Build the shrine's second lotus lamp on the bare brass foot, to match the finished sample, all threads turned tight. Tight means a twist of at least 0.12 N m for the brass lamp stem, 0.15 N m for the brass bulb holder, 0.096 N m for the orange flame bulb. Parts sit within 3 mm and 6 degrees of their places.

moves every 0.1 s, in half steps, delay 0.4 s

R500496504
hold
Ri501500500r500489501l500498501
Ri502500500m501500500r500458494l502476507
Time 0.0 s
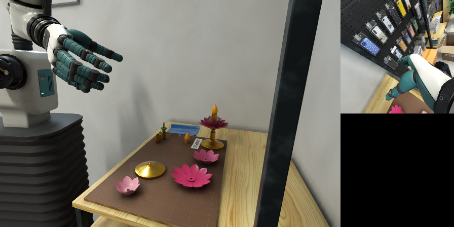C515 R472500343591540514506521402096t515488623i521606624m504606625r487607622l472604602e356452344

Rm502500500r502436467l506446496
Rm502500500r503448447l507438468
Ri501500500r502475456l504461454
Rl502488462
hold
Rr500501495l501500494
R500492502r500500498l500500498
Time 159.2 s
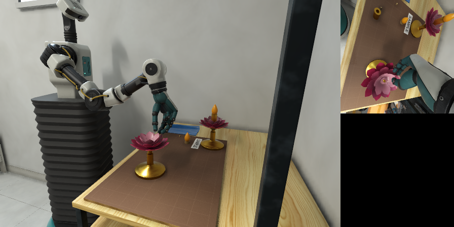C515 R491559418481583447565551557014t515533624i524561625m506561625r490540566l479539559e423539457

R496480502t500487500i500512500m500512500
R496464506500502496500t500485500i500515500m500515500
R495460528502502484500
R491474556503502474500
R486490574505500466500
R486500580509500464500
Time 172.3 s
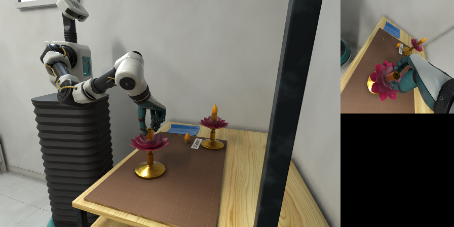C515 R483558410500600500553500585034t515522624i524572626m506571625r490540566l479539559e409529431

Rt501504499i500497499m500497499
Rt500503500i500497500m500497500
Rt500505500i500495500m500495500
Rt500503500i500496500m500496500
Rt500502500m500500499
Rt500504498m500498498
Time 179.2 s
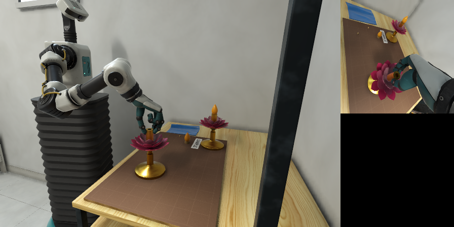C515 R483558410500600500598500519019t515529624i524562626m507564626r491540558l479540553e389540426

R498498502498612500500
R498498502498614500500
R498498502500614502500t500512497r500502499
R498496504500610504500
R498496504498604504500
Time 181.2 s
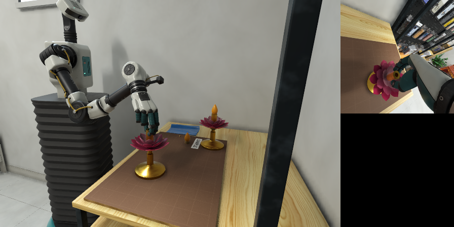C515 R482558410499600499564500424032t514523625i524570626m507570626r490542558l478541552e400553445

R500492502502392498500r500500502l501500502
R500492502502390498500r500500502
R500494502502392498500r500500502l500500502
R500496502502394498500r500499501
R500496502502400498500r500499501
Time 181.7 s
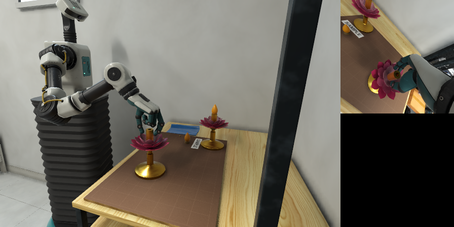C515 R482559410499600499600501505035t515522624i524572626m507571626r490541564l478540557e389541426

R500494504500428498500
R498494506500466500500l501499501
hold
hold
R496494500
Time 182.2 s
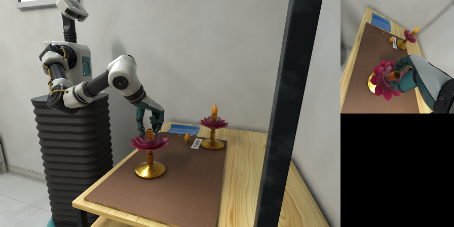C515 R483558410500600500557499582035t515522624i524572626m507571626r490540566l478540559e407531430

Rt500510500i500490500m500494500
Rt500512500i500488500
Rt500507500i500494500m500494500
Rt500500499i499498500m500494500
Rt500504499i499496499m500497499
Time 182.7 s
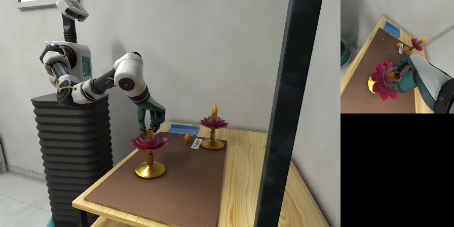C515 R482558410500600500554500584032t515523625i524570626m507570626r490540566l479539560e409530431

Rt501509497i499493498m499497498r500500498l500501498
Rt501511498m499497498r500500497l501500497
hold
R498496502500514500500r500500497l501500497
R498496502498548500500r500500497
R498496502498582500500m500496499l500500497
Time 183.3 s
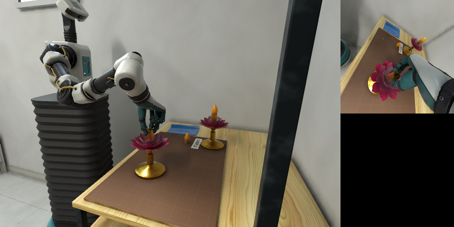C515 R482558410500600500554500584020t515529624i524563626m506565625r490540565l479539558e409530431

R496496504500598498500i498494498r500500497l500500498
R498496504500604498500t501511497i498493498m500495498l500500498
R498496504500608498500t501512497i498492498r500501497l500501498
R500496504500610500500
R500496504500612500500
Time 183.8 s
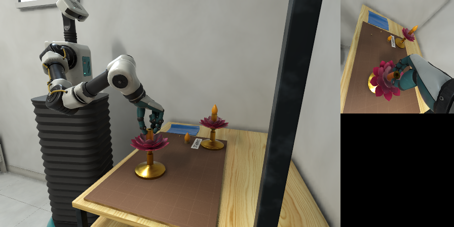C515 R482558410499600499585501552019t515530625i524563626m506565626r490540561l479539554e396537426

R500496502500612500500r499501498l500501499
R500496502498612500500
R500496500498610500500
R498496502498612502500
R498496500500612502500r500502499l500501499
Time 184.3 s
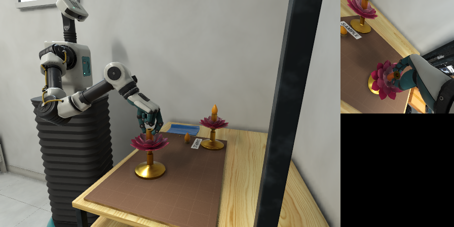C515 R483558410500600500590500456019t514530625i524563626m506565625r490541557l479541552e392549434

R498496502500614502500
R498496502498606502500
R496496502498570502500
R496496502498530502500
hold
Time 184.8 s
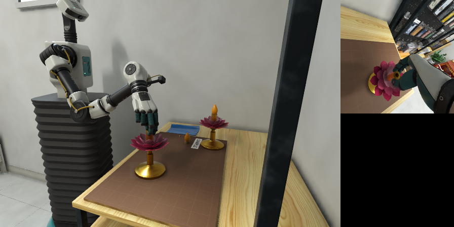C515 R483558410500600501527501404019t514530625i524562626m506564625r490543556l478542551e411552456

hold
R496496502500492500500t502509498i499495499m500496499
R496496502500482500500t500503499i500498499m500499499
R496496502500448500500t500499500i500501500m500501500
R496496500500416500500t499497500i500503500m500504500
